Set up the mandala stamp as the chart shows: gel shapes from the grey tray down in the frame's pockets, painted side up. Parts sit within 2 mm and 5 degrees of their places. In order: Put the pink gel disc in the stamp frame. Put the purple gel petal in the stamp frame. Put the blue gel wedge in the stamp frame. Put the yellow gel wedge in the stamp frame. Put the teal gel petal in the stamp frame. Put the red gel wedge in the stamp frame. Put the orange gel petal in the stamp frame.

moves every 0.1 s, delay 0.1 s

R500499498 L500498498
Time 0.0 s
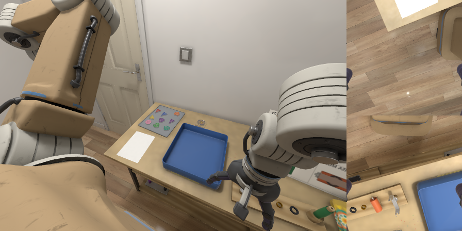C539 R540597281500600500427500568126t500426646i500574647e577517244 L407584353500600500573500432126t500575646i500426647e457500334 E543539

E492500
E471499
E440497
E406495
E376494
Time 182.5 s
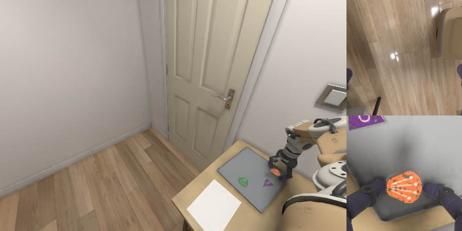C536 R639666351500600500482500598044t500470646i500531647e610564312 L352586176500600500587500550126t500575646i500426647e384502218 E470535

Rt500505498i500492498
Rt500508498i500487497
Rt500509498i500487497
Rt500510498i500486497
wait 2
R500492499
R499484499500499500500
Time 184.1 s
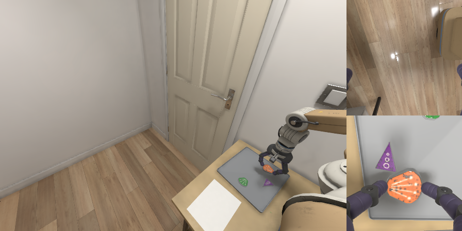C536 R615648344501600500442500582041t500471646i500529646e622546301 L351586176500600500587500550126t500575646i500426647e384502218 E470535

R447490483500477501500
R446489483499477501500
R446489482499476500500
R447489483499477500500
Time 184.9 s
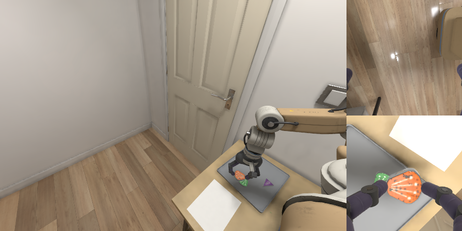C536 R573640331500600500404500529041t500471646i500529646e617550308 L352586176500600500587500550126t500575646i500426647e384503218 E470535

R484496494499492500500
R494498497499497501500
hold
hold
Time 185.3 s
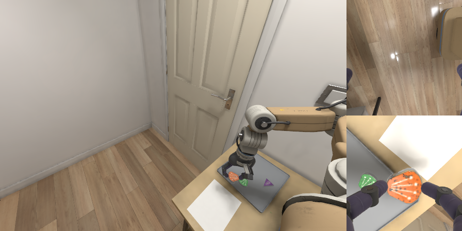C536 R567639329500600500402500519041t500471646i500529646e613550313 L352586176500600500587500550126t500575646i500426647e384502218 E470535

R501499499
hold
R501499499
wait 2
R501499499 B499500500
B496499499
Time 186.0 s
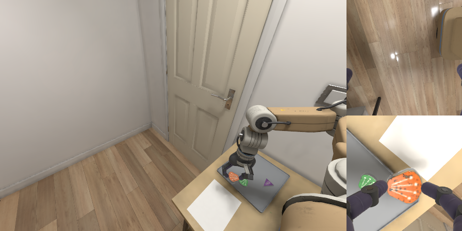C536 R567639329500600500402500519041t500471646i500529646e613550313 L352586176500600500587500550126t500575646i500426647e384502218 E470535

R501499499 B491498498
B486496498
B480495497
B475494496
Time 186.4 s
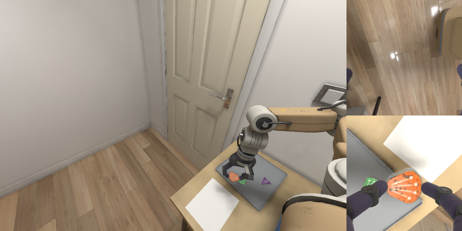C536 R567639328500600500402500519041t500471646i500529646e614550312 L352586176500600500587500550126t500575646i500426647e384502217 E470535

B470493495
B466492494
B461491493
B456489492
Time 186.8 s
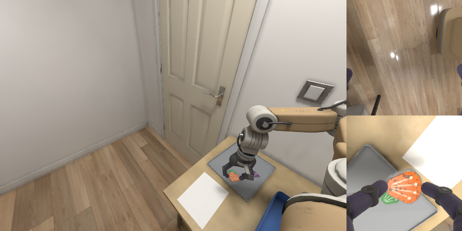C536 R567639328500600500402500519041t500471646i500529646e614550312 L352586176500600500587500550126t500575646i500426647e384502217 E470535

B452488492
B448487491
B444487491
B441486490
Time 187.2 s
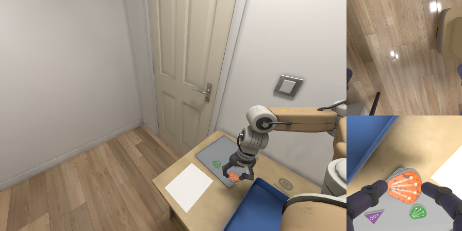C536 R567639328500600500402500519041t500471646i500529646e614550312 L352586176500600500587500550126t500575646i500426647e384502217 E470535

B437485489
B435485489
B433484489
B429483488
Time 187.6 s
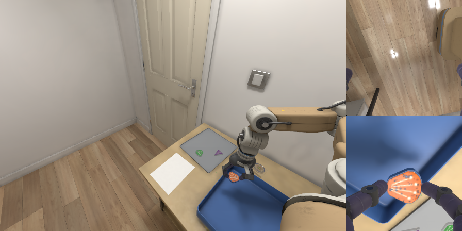C536 R567639329500600500402500519041t500471646i500529646e613550313 L352586176500600500587500550126t500575646i500426647e384502218 E470535

B428483487
B426483487
B425482487
B424482487
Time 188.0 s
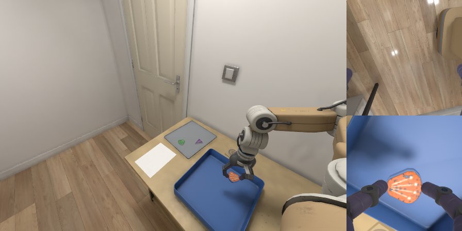C536 R567639329500600500402500519041t500471646i500529646e613550313 L352586176500600500587500550126t500575646i500426647e384502218 E470535

B424482487
B422482487
B422481487
B423482487
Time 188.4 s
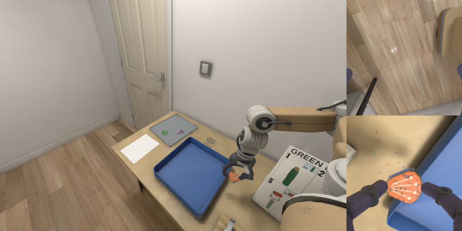C536 R567639329500600500402500519041t500471646i500529646e613550313 L352586176500600500587500550126t500575646i500426647e384502217 E470535

B423482487
B426483487
B427483488
B429483488
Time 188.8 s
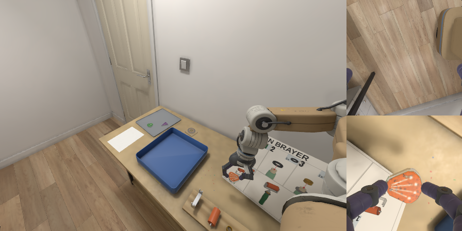C536 R567639329500600500402500519041t500471646i500529646e613550313 L351586176500600500587500550126t500575646i500426647e383502218 E470535

B431483488
B434484488
B434484489
B439486490
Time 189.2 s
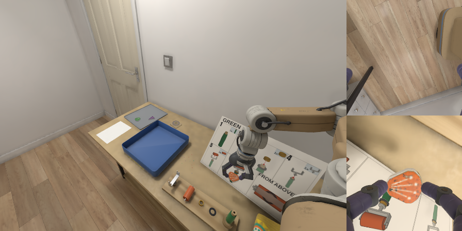C536 R567639329500600500402500519041t500471646i500529646e613550313 L352586176500600500587500550126t500575646i500426647e384502218 E470535

B442486490
B445487490
B450488492
B454489492
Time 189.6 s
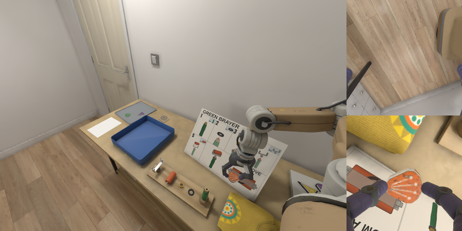C536 R567639329500600500402500519041t500471646i500529646e613550313 L351586177500600500587500550126t500575646i500426647e383502218 E470535

B458490493
B462491494
B467492495
B471493495
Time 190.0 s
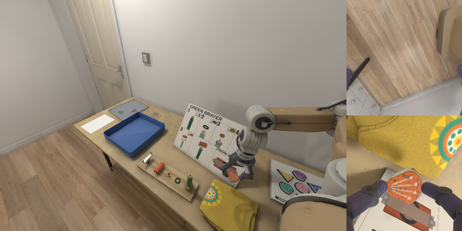C536 R567639329500600500402500519041t500471646i500529646e613550313 L351586177500600500587500550126t500575646i500426647e383502218 E470535

B477494496
B481495496
B487497497
B492498499
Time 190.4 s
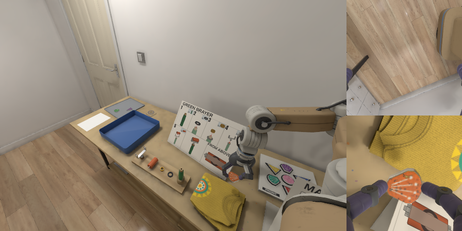C536 R567639329500600500402500519041t500471646i500529646e613550314 L351586177500600500587500550126t500575646i500426647e383502218 E470535

hold
hold
hold
hold
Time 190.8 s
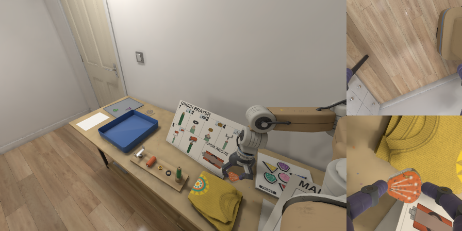C536 R567639329500600500402500519041t500471646i500529646e613550313 L351586177500600500587500550126t500575646i500426647e384502218 E470535

hold
R509502502500492500500
R518505506500483500500
R529510512500474500500
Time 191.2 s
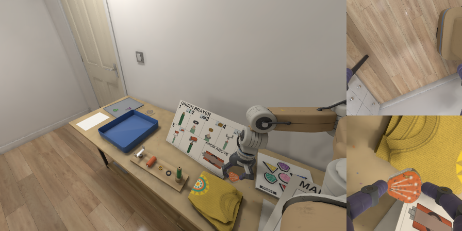C536 R568640329500600500401500515041t500471646i500529646e614550313 L352586176500600500587500550126t500575646i500426647e384502218 E470535

R537513516500468500500
R543515518500465500500
R547515517501465500500
R548512513501466501500
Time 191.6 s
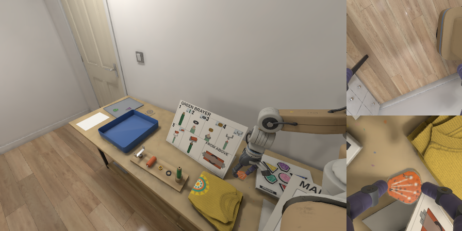C536 R582645335500600499404500473041t500471646i500529646e618549307 L352586176500600500587500550126t500575646i500426647e384502218 E470535

R550510508501465500500
R552509501501464500500
R552507495501465500500
R552504491501465500500
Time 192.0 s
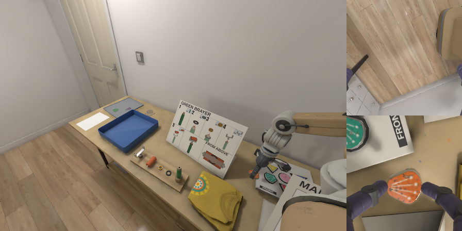C536 R602650339499600499427499431041t500471646i500529646e622547302 L352586176500600500587500550126t500575646i500426647e384502218 E470535

R550503488501465500500
R550502486501465500500
R551502484501465500500
R550501484500465500500
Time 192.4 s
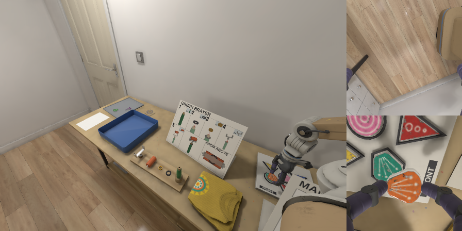C536 R623653335499600500469499405041t500471646i500529646e625543296 L351586176500600500587500550126t500575646i500426647e383502218 E470535

R550501483500464499500e504500494
R548503483501465499500
R544506485501467500500
R533511488500471500500
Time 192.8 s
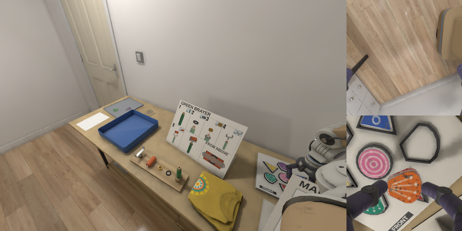C536 R643654329500600500518500402041t500471646i500529646e626543294 L351586176500600500587500550126t500575646i500426647e383502218 E470535

R519514492500477500500
R509510495501486499500
R503503498501495499500
hold
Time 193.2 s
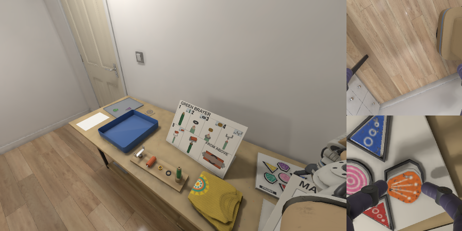C536 R653659325499600499550500413041t500471646i500529646e624547298 L351586176500600500587500550126t500575646i500426647e383502218 E470535

hold
R500501499
R500504499501501500500
R500505499
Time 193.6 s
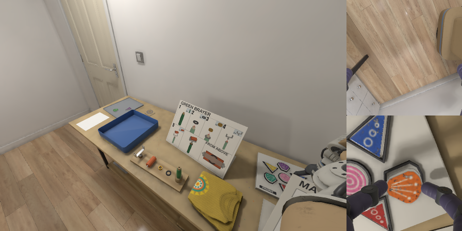C536 R653659326500600500550500413041t500471646i500529646e624547298 L351586176500600500587500550126t500575646i500426647e383502218 E470535

hold
R499500499
hold
hold
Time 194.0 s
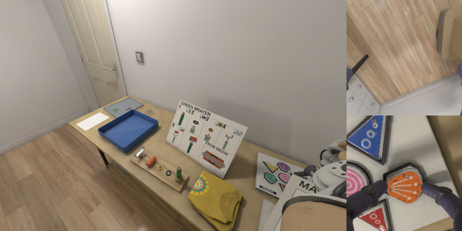C536 R653661326500600500549500413041t500471646i500529646e624548298 L351586176500600500587500550126t500575646i500426647e383502218 E470535

R500499499
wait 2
R500498499
R499497499
hold
R500499499
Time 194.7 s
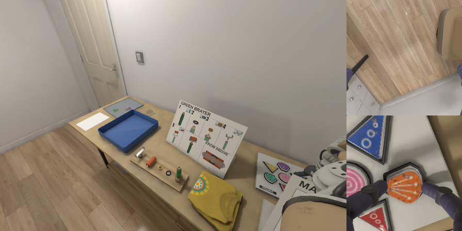C536 R653661326500600500549500413041t500471646i500529646e624548298 L351586176500600500587500550126t500575646i500426647e383502218 E470535

hold
hold
hold
Rt500504499i500493499
Rt500501500i500499500
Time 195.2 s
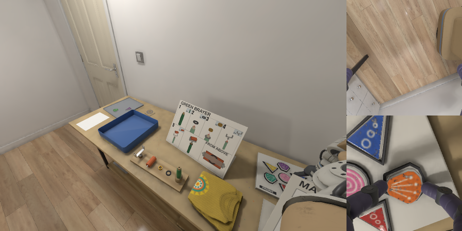C536 R653661326500600500549500413041t500471646i500529646e624548299 L351586176500600500587500550126t500575646i500426647e383502218 E470535

Rt500498500i500502500
Rt500496500i500504500
Rt500496500i500504500
Rt500496500
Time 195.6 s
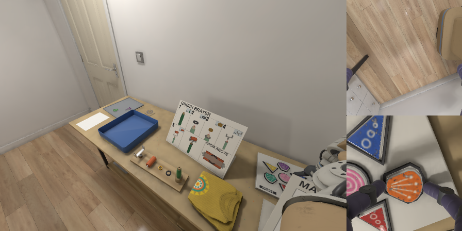C536 R653661326500600500549500413048t500468646i500532647e624548298 L351586176500600500587500550126t500575646i500426647e383502218 E470535

Rt500498500i500501500
hold
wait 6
R499492499t500488500i500512500
R499484499t500484500i500516500
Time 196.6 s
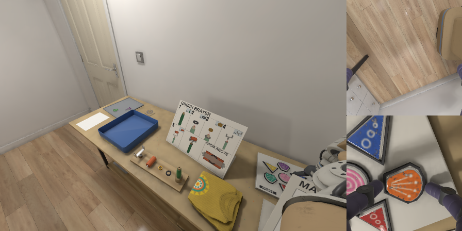C536 R653661326500600500549500413053t500465646i500534647e624548298 L351586176500600500587500550126t500575646i500426647e383502218 E470535

R500472501i500514500
R502464506500499500500
R505462519
R507466531499500500500
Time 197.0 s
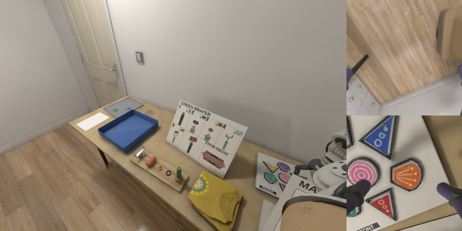C536 R654650328500600501550500413083t500450646i500549647e626542294 L351586176500600500587500550126t500575646i500426647e383502218 E470535

R505478530
R504488523
R505495515
R504497512e475535533
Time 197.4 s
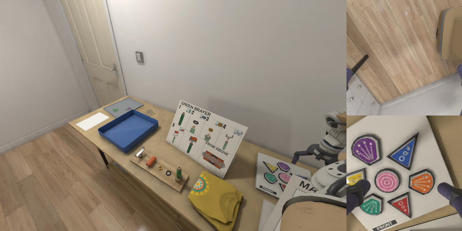C536 R656642339500600500549500413084t500450646i500550647e622546300 L351586176500600500587500550126t500575646i500426647e383502218 E470535

R502496513500501500500e467535537
R501491520500500500500e471522530
R506485528
R504486524
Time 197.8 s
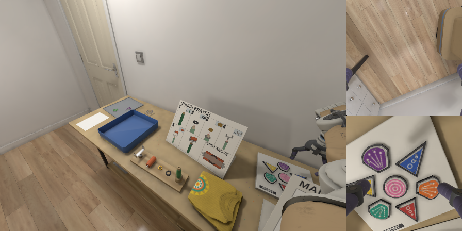C536 R658640346500600500549501413084t500450646i500550647e612557312 L351586176500600500587500550126t500575646i500426647e383502218 E470535

R501493509
hold
hold
R500499499
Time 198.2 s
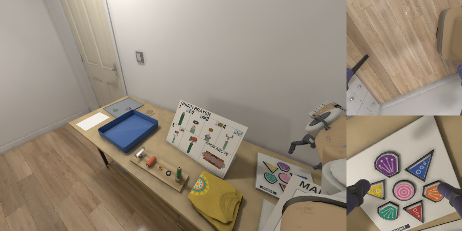C536 R659638350500600500549500413084t500450646i500550647e609560315 L352586176500600500587500550126t500575646i500426647e383502218 E470535

hold
hold
hold
hold
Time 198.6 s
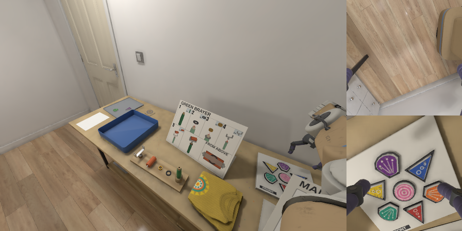C536 R659638350500600500549500413084t500450646i500550647e609560315 L351586176500600500587500550126t500575646i500426647e383502218 E470535

hold
hold
hold
hold
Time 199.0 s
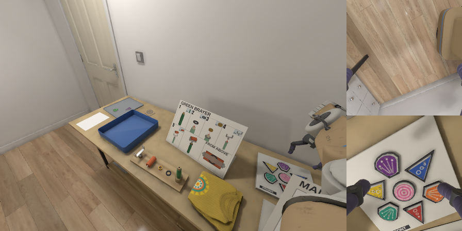C536 R659638350500600500549500413084t500450646i500550647e609560315 L351586176500600500587500550126t500575646i500426647e383502218 E470535

hold
hold
hold
hold
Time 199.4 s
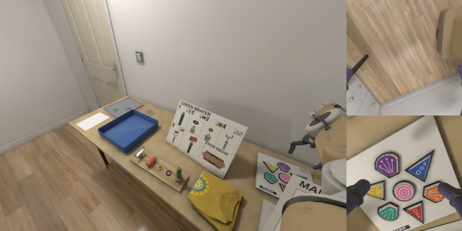C536 R659638350500600500549500413084t500450646i500550647e609560315 L351586176500600500587500550126t500575646i500426647e383502218 E470535

done
